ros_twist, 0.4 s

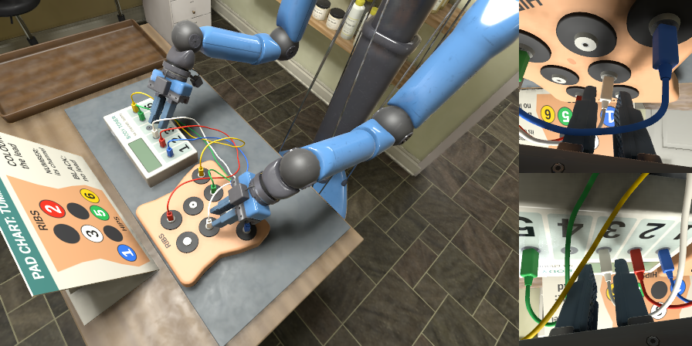R 567 -304 102, 65 12 -75, -18 98 0, 21. L 653 2 99, 54 -41 -74, 60 80 0, 21. Base. Camera 834 178 686, -48 -26 -84, -64 76 12

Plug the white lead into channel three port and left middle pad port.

right_twist: {linear: {x: -0.063, y: -0.012, z: 0.172}, angular: {x: -0.02, y: 0.10, z: 0.00}}
right_gripper: {position: 0.021}
left_twist: {linear: {x: -0.051, y: 0.039, z: 0.170}, angular: {x: 0.05, y: 0.09, z: 0.00}}
left_gripper: {position: 0.021}
cmd_vel: {linear: {x: 0.000, y: 0.000}, angular: {z: 0.000}}
